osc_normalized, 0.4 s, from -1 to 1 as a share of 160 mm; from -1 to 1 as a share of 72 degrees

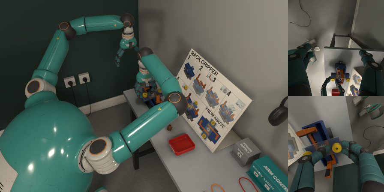R 522 -15 88, -1 0 -100, -83 56 1, 26, tips 0 -22 145, 12 21 146, -12 21 146. L 599 196 152, 0 0 -100, 95 -32 0, 123, tips 0 71 146, 12 -70 146, -12 -70 146. Base. Camera -137 -699 946, 51 53 -68, 72 -69 0

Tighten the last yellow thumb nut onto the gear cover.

[0.003, 0.006, -0.003, 0.007, -0.004, 0.655, 0.58, 0.000, 0.000, 0.000, 0.000, 0.000, 0.000, 0.000, 0.000, 0.000, 0.000, 0.000, 0.000, 0.000, 0.000, 0.000, -0.95, 0.000, 0.000, 0.000, 0.000, 0.000, 0.000, 0.000, 0.000, 0.000, 0.000, 0.000, 0.000]
